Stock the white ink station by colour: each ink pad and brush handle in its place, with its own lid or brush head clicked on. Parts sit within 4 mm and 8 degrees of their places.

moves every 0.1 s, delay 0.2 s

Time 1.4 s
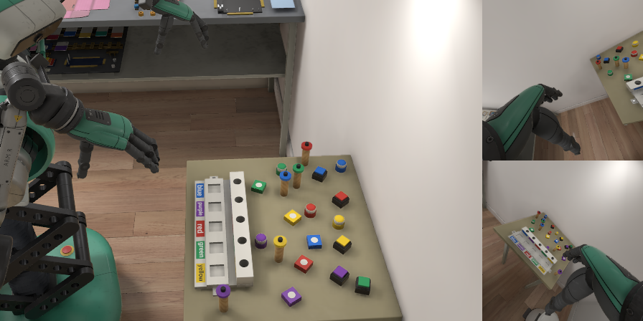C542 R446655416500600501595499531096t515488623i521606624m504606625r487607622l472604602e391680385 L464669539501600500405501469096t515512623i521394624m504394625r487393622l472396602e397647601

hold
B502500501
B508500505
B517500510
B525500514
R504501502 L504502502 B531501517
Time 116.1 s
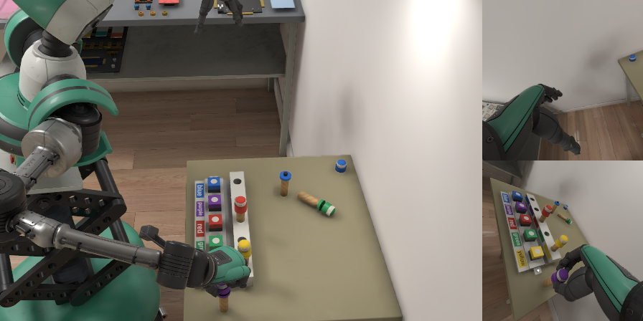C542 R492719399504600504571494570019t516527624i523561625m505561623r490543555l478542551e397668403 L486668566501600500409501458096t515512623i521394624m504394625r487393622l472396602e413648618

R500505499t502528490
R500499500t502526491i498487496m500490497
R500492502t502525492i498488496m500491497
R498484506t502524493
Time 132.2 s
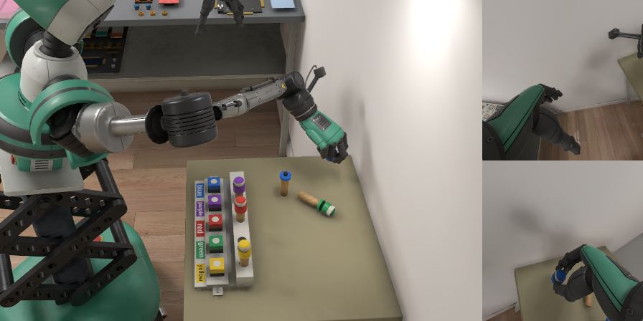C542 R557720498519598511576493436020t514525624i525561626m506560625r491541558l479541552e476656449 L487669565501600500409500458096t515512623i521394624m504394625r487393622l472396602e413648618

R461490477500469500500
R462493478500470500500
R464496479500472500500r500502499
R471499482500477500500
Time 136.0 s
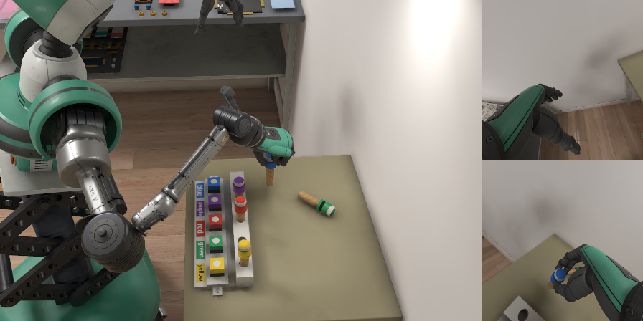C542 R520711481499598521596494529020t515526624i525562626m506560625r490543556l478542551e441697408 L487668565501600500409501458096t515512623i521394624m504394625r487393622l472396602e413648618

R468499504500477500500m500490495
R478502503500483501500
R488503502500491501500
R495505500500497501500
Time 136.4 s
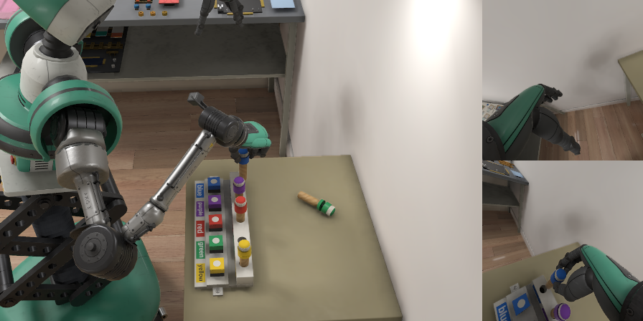C542 R502708483492598519575494565020t516527624i524562626m506560625r490543556l478542551e436705408 L487668565501600500409501458096t515512623i521394624m504394625r487393622l472396602e413648618

R499504500
R500502500
hold
hold
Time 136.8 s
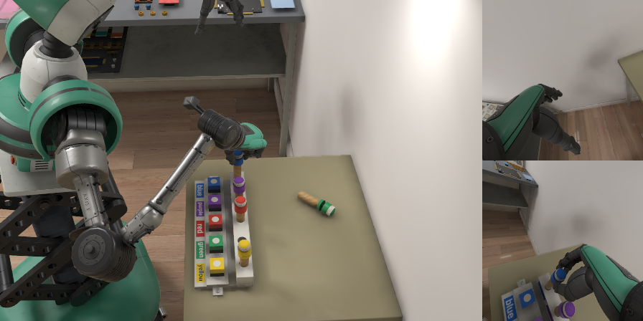C542 R500710483490598519572494569020t516527624i524562626m506560625r490543556l478542551e435707408 L487668565501600500409501458096t515512623i521394624m504394625r487393622l472396602e413648618

hold
R500501500t504523493
R499503500499499499500
R499504500
R500505500
R500505500
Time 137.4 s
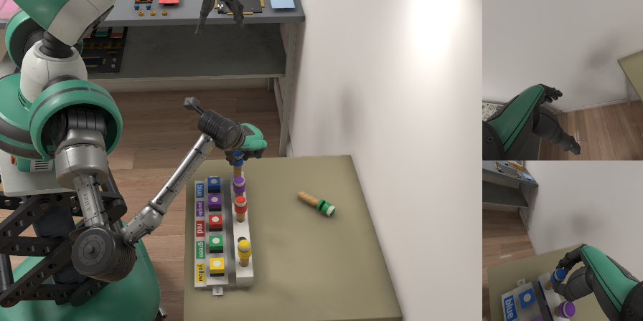C542 R500710483490598518572495569020t517527624i524563626m506560625r490543556l478542551e435707408 L487669565501600500409501458096t515512623i521394624m504394625r487393622l472396602e413648618

R500506500
R500506500
R500505500t501523493i498485495
R499505500
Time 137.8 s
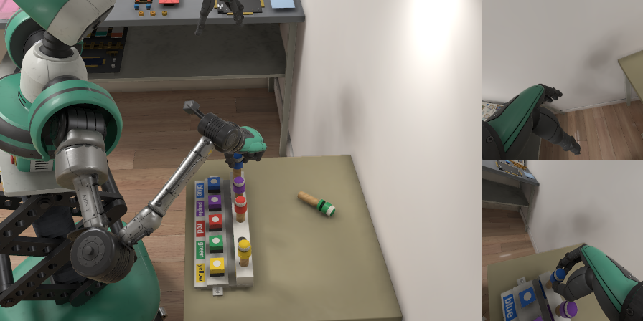C542 R500712483490598518571495570020t518526624i524563626m506560625r490543556l478542551e434708408 L487669565501600500409501458096t515512623i521394624m504394625r487393622l472396602e413648618

R499505500
R500505500
R500506500
R500506500
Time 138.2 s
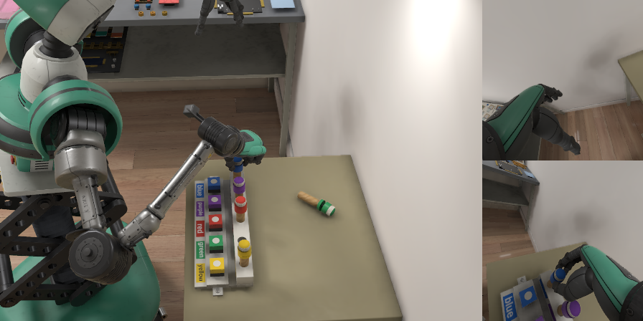C542 R500715483490598518571494570020t517526624i525562626m506560625r490543556l478542551e432709408 L487669565501600500409501458096t515512623i521394624m504394625r487393622l472396602e413648618

hold
hold
hold
Rt501512497i498493498m500495498
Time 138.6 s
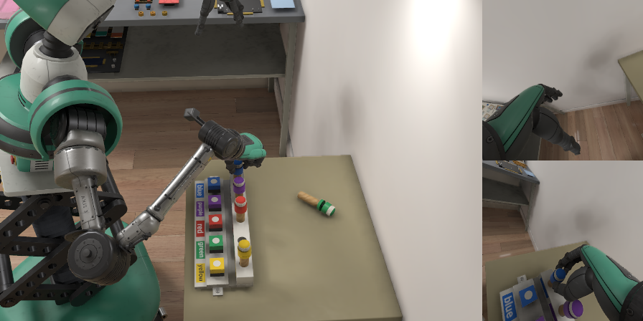C542 R500717483490598518571494570020t517526624i525562626m506560625r490543556l478542551e432710408 L487669565501600500409501458096t515512623i521394624m504394625r487393622l472396602e413648618

Rt500501500i500499500m500499500
R499501500t500499500i500501500m500501500
Rt500499500i500502500m500502500
Rt500498500i500502500m500503500
Rt500498500i500503500m500503500
R500500500t499493500i499510499m500511500r500498503l500500502
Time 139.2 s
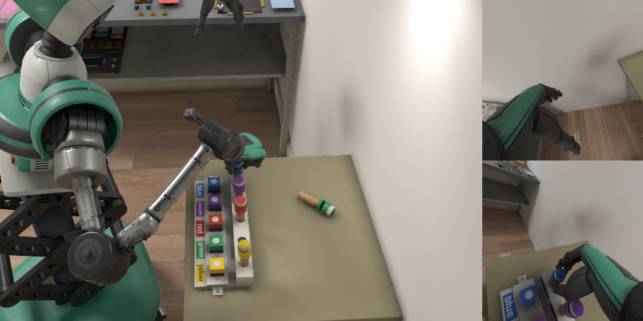C542 R500717483490598518571494570023t517524625i525564627m506561625r490543556l478542551e432710408 L487669565501600500409501458096t515512623i521394624m504394625r487393622l472396602e413648618

Rt498496500i499508499r500497504l500499503
Rt498499500i499504499m500507500r500498507l501498506
Rt499502500
Rr500499503l500500503
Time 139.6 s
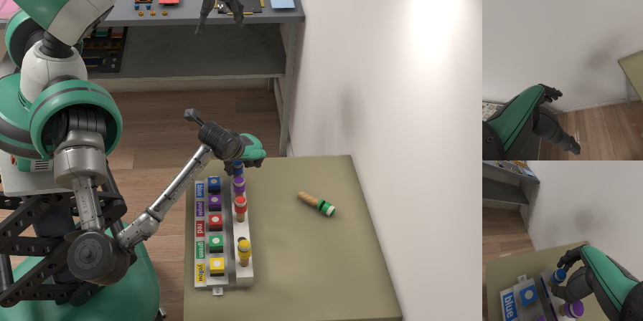C542 R500718483490598517571495570037t516519625i525572626m506570625r490541558l478541553e432710408 L487669565501600500409501458096t515512623i521394624m504394625r487393622l472396602e413648618

Rr500500502l500500502
R500498500r500500502
R499497500r500500502l500499502
R499493500
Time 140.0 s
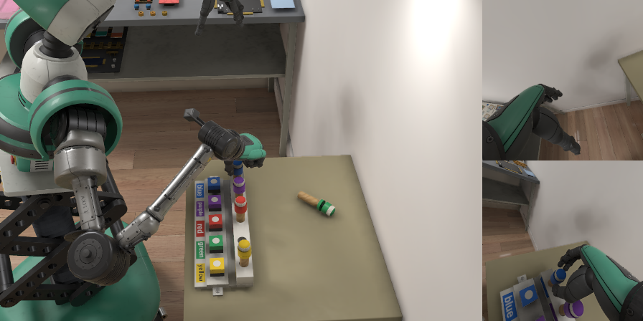C542 R500718483490598517571495570036t516521625i524572625m506572625r490540564l479540558e432710408 L487669565501600500409501458096t515512623i521394624m504394625r487393622l472396602e413648618

R500486500r500500501
R503481499
R507480498500500501500
R518485495501499502500
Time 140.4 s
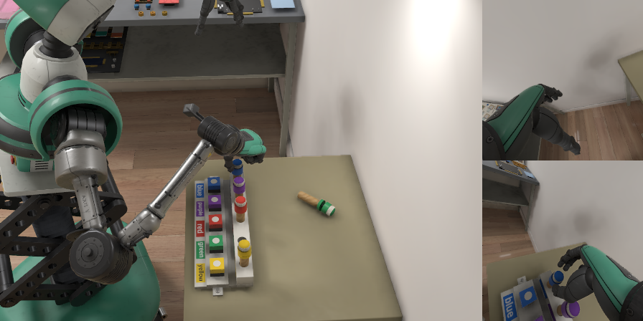C542 R500713483490598518571495570036t516521625i524572625m506572625r490540566l478539559e433709408 L487669565501600500409501458096t515512623i521394624m504394625r487393622l472396602e413648618

R533492491503498504500
R546498487504497505500
R552503486504497505500
R554509485504497505500
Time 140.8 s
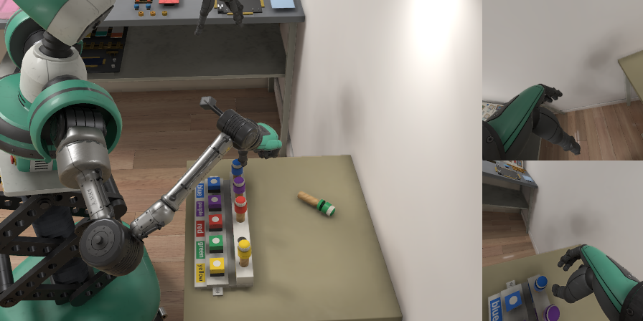C542 R510708481486597520570496571036t516521625i524572625m506572625r490540566l478539559e439701408 L487669565501600500409501458096t515512623i521394624m504394625r487393622l472396602e413648618

R553514484504498505500
R551519484504498505500e532444523
R548525485503499504500
R539530491503499503500
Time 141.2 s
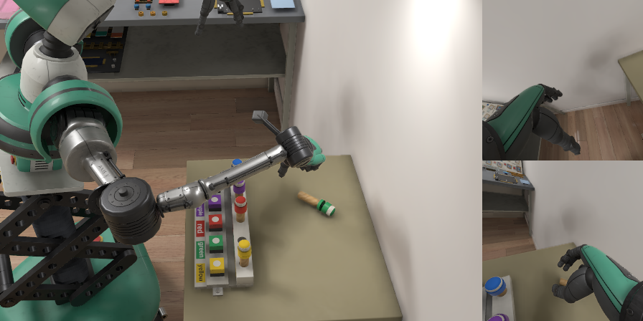C542 R533712475476594525567497574036t516521625i524572625m506572625r490540566l478539559e451679411 L487669565501600500409501457096t515512623i521394624m504394625r487393622l472396602e413648618

R524530495
R511524497501499500500
R503515498e505507503
R500508500500500500500e500507499
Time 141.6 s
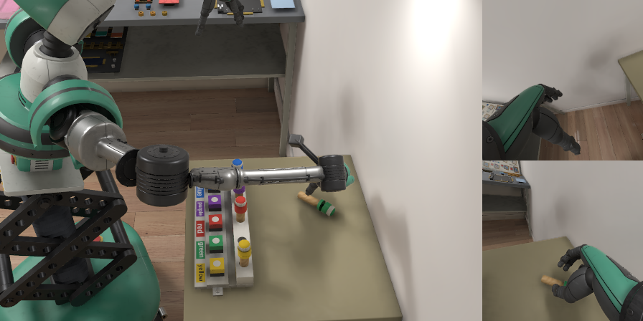C542 R547723472472592527565497576036t516521625i524572625m506572625r490540566l478539559e464668424 L487669565501600500409501458096t515512623i521394624m504394625r487393622l472396602e413648618

hold
hold
hold
hold
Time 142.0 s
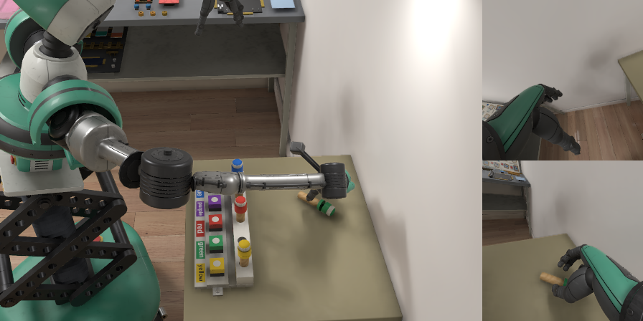C542 R547726472472592527565497576036t516521625i524572625m506572625r490540566l478539559e466671425 L487669565501600500409501458096t515512623i521394624m504394625r487393622l472396602e413648618

R500503499
R500508499501501499500
R500514500
R500517500500500500500
R500514500
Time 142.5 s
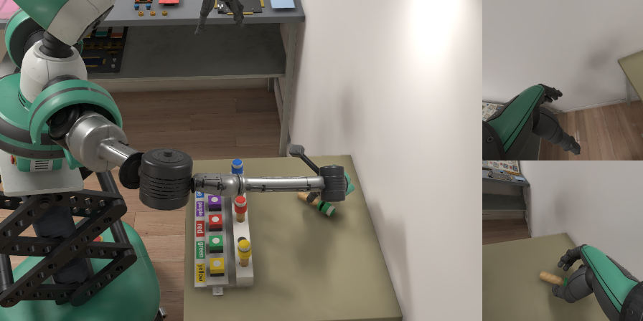C542 R547728471473592528566496575036t516521625i524572625m506572625r490540566l478539559e466671425 L487669565501600500409501458096t515512623i521394624m504394625r487393622l472396602e413648618

R500509500
R500504500
hold
hold
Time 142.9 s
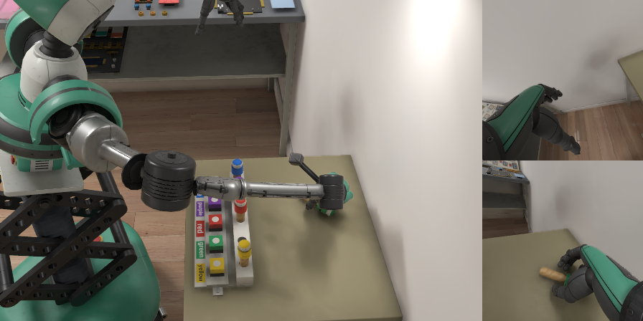C542 R547734471473592528566497575036t516521625i524572625m506572625r490540566l478539559e466673425 L487669565501600500409501458096t515512623i521394624m504394625r487393622l472396602e413648618

Rt499503500i500497500m500497500
Rt499506500i500495500m500495500
Ri500495500
Rt500505500i500495500m500495500
Rt500505500i500495500m500495500
Rt500505500i500495500m500495500
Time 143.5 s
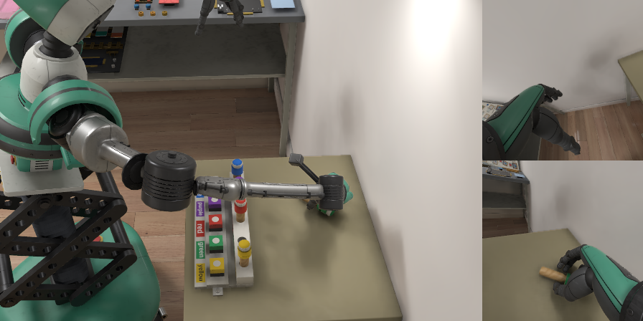C542 R547734471473592528566497575027t515526625i524568625m506568625r490540566l478539559e466673425 L487669565501600500409501458096t515512623i521394624m504394625r487393622l472396602e413648618

Rt500505500i499494500m500495500
Rt500505500i499494500m500495500
Rt500500499i500494500m500498500
Rt501506498i500498499m500498499
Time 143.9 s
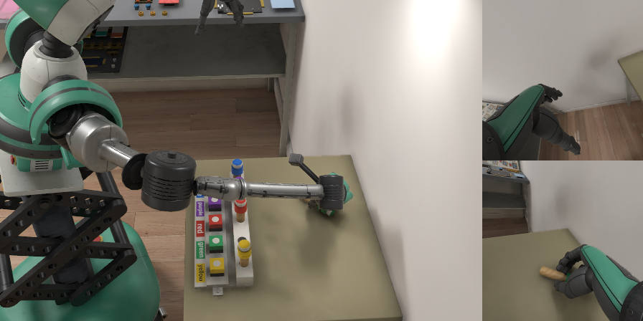C542 R547734471473592528566497575017t515531625i524563626m506563625r490540566l478539559e466673425 L487669565501600500409501458096t515512623i521394624m504394625r487393622l472396602e413648618

Rt501512496i499497498m500496498r500500497l501500498
Rt502515496i499496498m499495498
R499500500t501511497i499496498m499496498r500500497l501501497
Ri499495498r500500497
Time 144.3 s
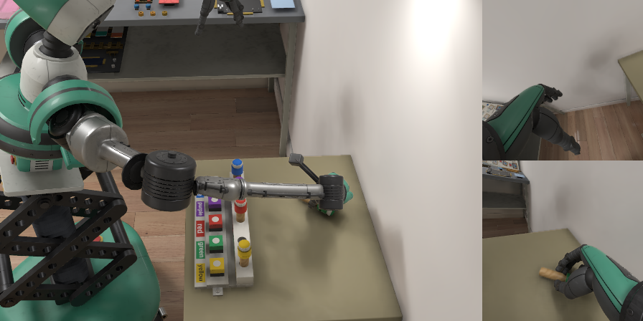C542 R547734471473592528566497575014t515532624i524560626m507561625r490540565l478539559e466673425 L487669565501600500409501458096t515512623i521394624m504394625r487393622l472396602e413648618

R500499500m500495497r500500497l501500498
R500495500m500495498r500500497l500500498
R500490499
R498483495498498498500r500501497l500500498
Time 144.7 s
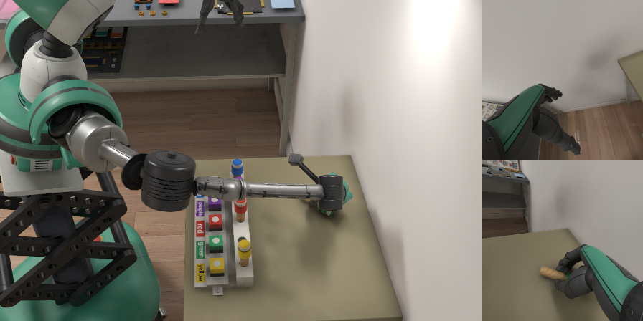C542 R547734471473592528566497575013t515533624i524561625m506561625r490540561l479540556e466673425 L487669565501600500409501458096t515512623i521394624m504394625r487393622l472396602e413648618

R495476490495495494500
R490473480491490489500t501511497i499494499m500494498r500501498l500501498
R485473472488486484500t501513496i499493498r500501498l500501498
R481478469487483480500t501514496m500493497
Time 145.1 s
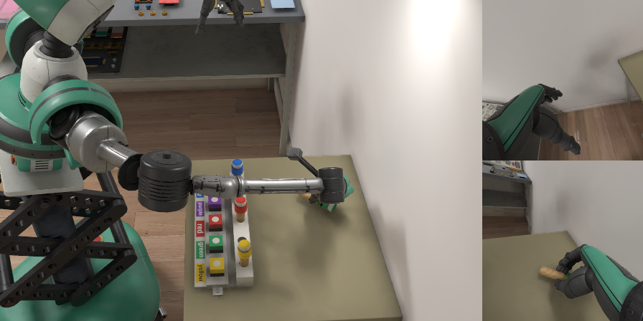C542 R546728469476594524563497578013t515533624i524561625m506561625r490541558l479540553e464671423 L487669565501600500409501458096t515512623i521394624m504394625r487393622l472396602e413648618

R478482469487482478500r499501499l500501499
R476486471488481476500r499501499l500501499
R473489474490481476500
R471492476491481476500e464557491
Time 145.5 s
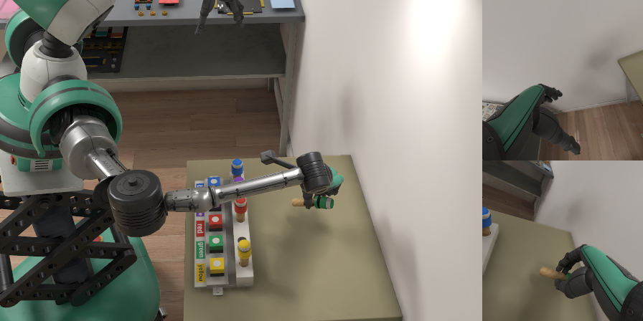C542 R540718455500600504543497590013t515533624i524560625m506561625r490542556l478541552e452678412 L487669565501600500409501458096t515512623i521394624m504394625r487393622l472396602e413648618

R468494478493482475500e463554497
R466496480495482475500e460552503
R464499482497481475500e460550509
R462500485499481474500e460547514
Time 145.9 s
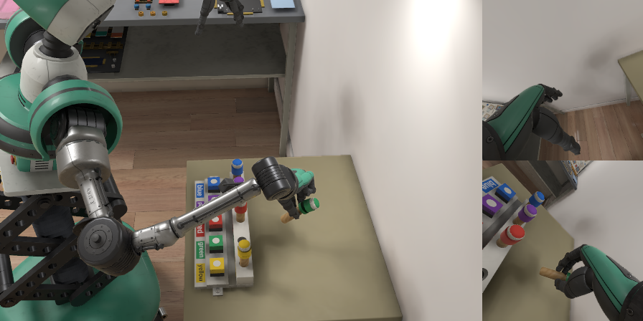C542 R530715445537593496517497599013t515533624i524560625m506561625r490542556l478542551e436702407 L487669565501600500409500458096t515512623i521394624m504394625r487393622l472396602e413648618

R461502487500481475500
R460503490502482475500
R460505492504482476500
R466506495504485481500
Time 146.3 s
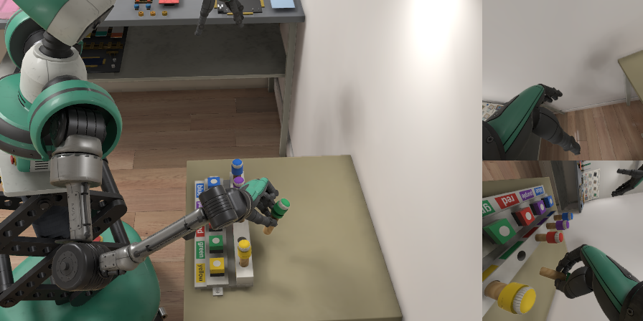C542 R515714438569572509489498599013t515533624i524560625m506561625r490542556l478542551e419723413 L487669565501600500409500458096t515512623i521394624m504394625r487393622l472396602e413648618

R475506498504489486500
R486507499502494492500
R495507499501497497500
R499504500
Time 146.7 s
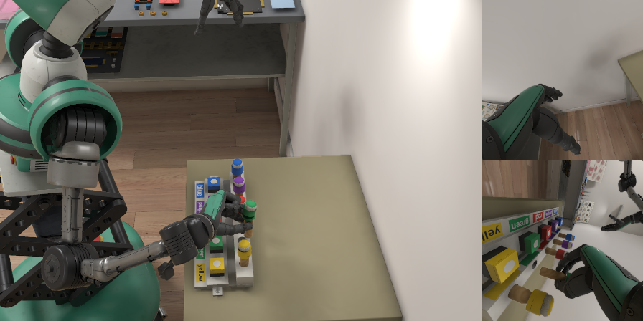C542 R501716436583549528468499595013t515533624i524560625m506561625r490542556l478542551e409736423 L487668565501600500409501458096t515512623i521394624m504394625r487393622l472396602e413648618

hold
R499500500500500501500
hold
hold
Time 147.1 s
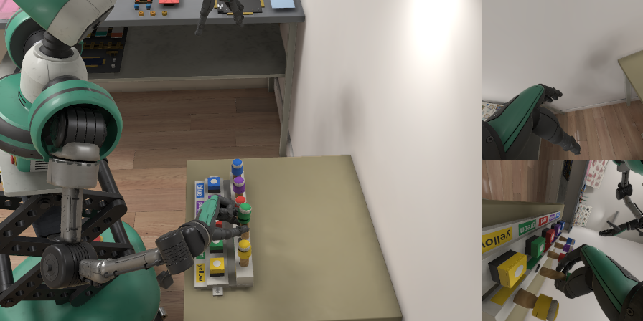C542 R500718436583546531466499594013t515533624i524560625m506561625r490542556l478542551e407737425 L487669565501600500409501458096t515512623i521394624m504394625r487393622l472396602e413648618

R499500499502500501500
R497501498504500502500
R498503498503500502500
R499505499
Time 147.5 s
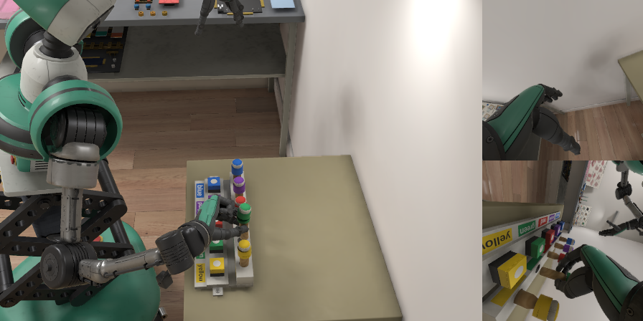C542 R500718436583547531466498594013t515533624i524560625m507561625r490542556l478542551e407737425 L487669565501600500409501458096t515512623i521394624m504394625r487393622l472396602e413648618

R500505500
R500505500
R500505500
R500506500
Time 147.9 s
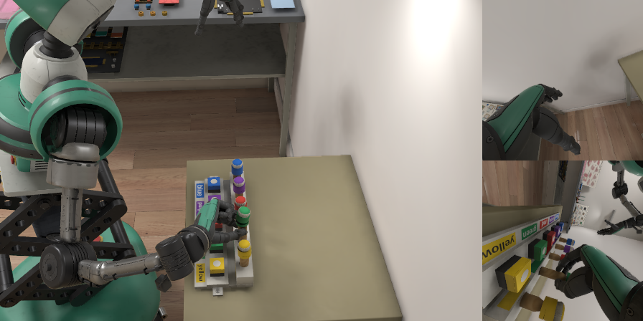C542 R499720436582547533466495594013t515533624i524560625m507561625r490542556l478542551e407738425 L487669565501600500409501458096t515512623i521394624m504394625r487393622l472396602e413648618

R500506500
R500506500
R500505500
R500505500
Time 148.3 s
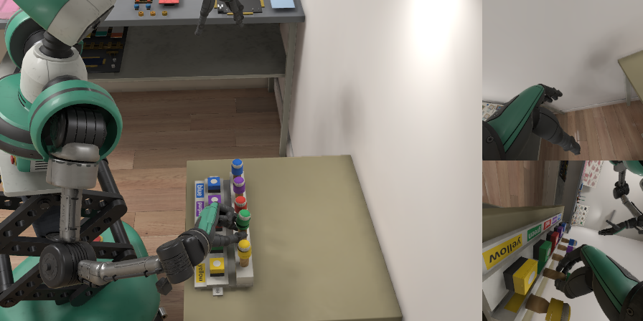C542 R499722436582547533466495594013t515533624i524560625m507561625r490542556l478542551e406739426 L487669565501600500409501458096t515512623i521394624m504394625r487393622l472396602e413648618

R500505500
R500506500
R500505500
R500503500
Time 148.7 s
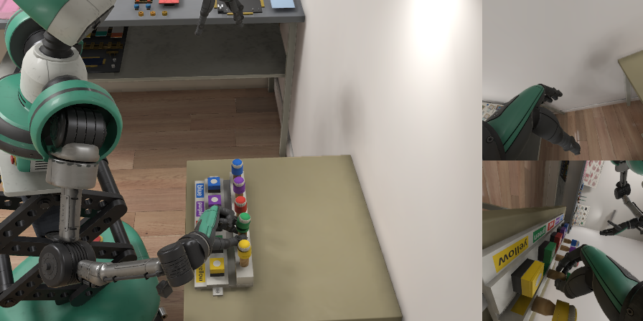C542 R499724436582547533466495594013t515533624i524560625m507561625r490542556l478542551e405739427 L487669565501600500409501458096t515512623i521394624m504394625r487393622l472396602e413648618

hold
hold
Rt501513496r500501500
Rt501506498i499497499m500497498
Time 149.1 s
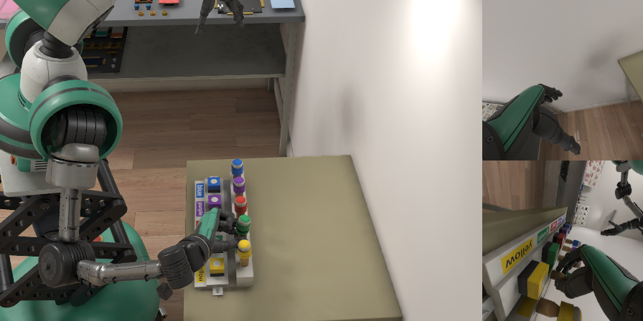C542 R499726436582547533466495594013t515533624i524560625m507561625r490542556l478542551e405740428 L487669565501600500409501458096t515512623i521394624m504394625r487393622l472396602e413648618

Rt500499500i500501500m500501500r500499500
Rr500499500
Rt500499500i500502500m500502500
Rt500498500i500502500m500502500
Rt500497500i500503500m500503500
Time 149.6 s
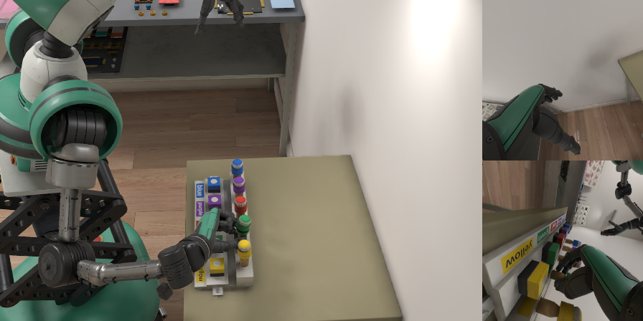C542 R499726436582547533466495594016t515531624i524561625m507563625r490542556l478542551e405740428 L487669565501600500409501458096t515512623i521394624m504394625r487393622l472396602e413648618

Rt500492500i500509500m500508500r500499504l500499501
Rt500489500i500512500m500510500l501498505
Ri500509500r500499507l500499504
Rl500499503
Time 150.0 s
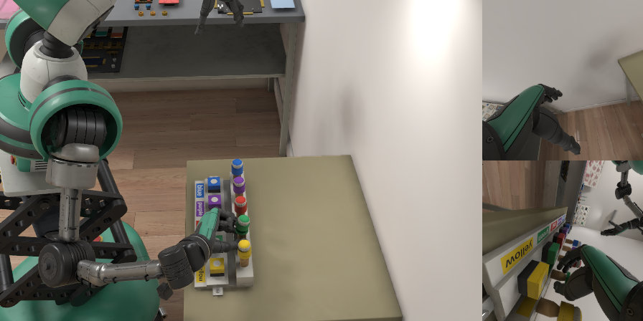C542 R500726436582547533466495594027t514526624i524568625m507569625r490541558l478541552e405740428 L487669565501600500409501458096t515512623i521394624m504394625r487393622l472396602e413648618

Rr500500504l501498503
Rr500500502l501498503
Rr500500502
R499499500r500500502
R497498499l500501501
